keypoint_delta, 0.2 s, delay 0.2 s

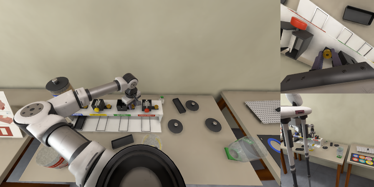R -51 586 403, 1 100 0, -72 1 -69, 27. Base. Head 1 49. Camera 736, 0 75 66, 100 0 0

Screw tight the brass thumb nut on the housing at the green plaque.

R499499499501500463495500540 B500500500
